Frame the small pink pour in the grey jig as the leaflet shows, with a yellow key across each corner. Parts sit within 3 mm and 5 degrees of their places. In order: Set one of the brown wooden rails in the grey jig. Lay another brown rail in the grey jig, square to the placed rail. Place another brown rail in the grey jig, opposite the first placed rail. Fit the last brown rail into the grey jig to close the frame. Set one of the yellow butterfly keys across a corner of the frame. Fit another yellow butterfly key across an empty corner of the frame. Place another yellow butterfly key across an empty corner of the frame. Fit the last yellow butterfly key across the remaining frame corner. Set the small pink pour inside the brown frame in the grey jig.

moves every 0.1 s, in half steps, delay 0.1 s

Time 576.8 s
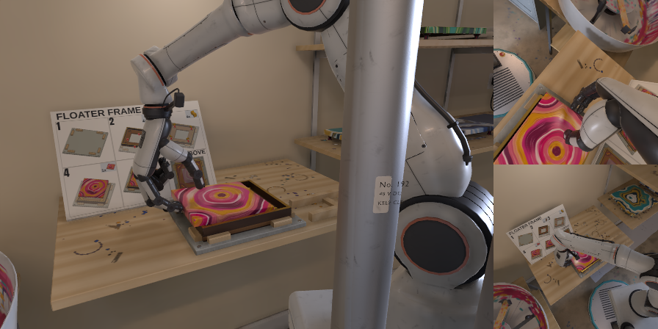C517 R466578445553581526427559465052t521530677i533603678m509603678r486557594l470556584e531480382

R506496497
R508496501
R513498504
R515498506
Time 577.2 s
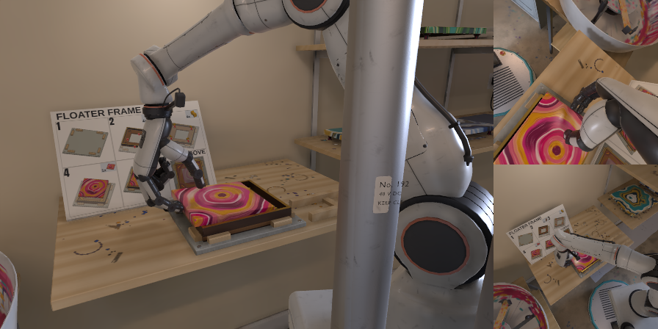C517 R466578445553580527428559465053t521530677i533603678m509604678r486557594l470556584e532479382

R517498505
R517498505
R515498506
R513498506
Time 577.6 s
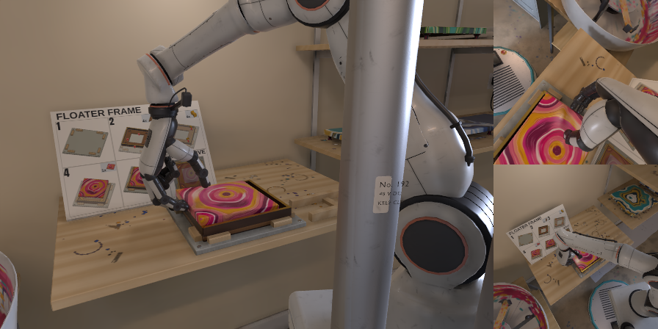C517 R469578447553581527428559464053t521530677i533604678m509604678r486557594l470556584e533478381

R511498504
R509498503
R508498501
R506498501
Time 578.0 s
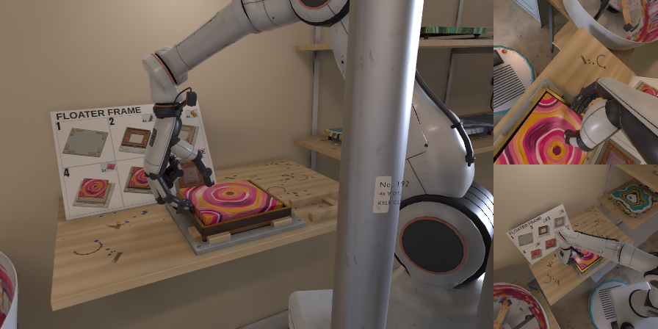C517 R471578448553581527428559464053t521530677i533604678m509604678r486557594l470556584e534478382

R506498501m500499500
hold
hold
hold
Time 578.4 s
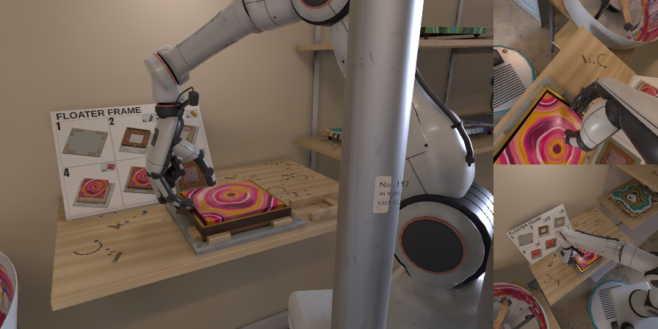C517 R472578449553580527428559465053t521530677i533603678m509604678r486557594l470556584e534478382

R499488492m500499500
R497476484t500497500i500503500m500502500
R504458475t500491500i500508500m500509500
R511444470t500486500i500513500m500514500
R519428467t500487500i500513500m500513500
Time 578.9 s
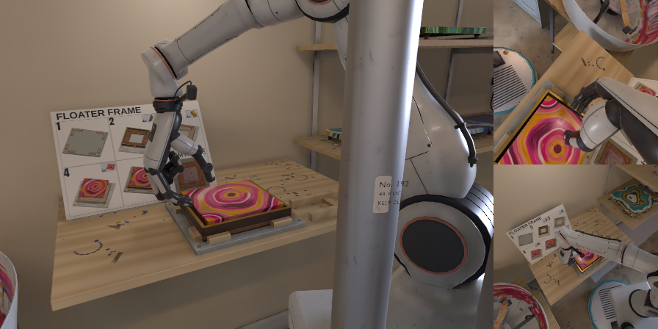C517 R472573446553580527428559465059t521527677i534607678m509607678r486557594l470556584e536476379

R523422466500500500500i500508500
R522424472
R517436481
R512454488
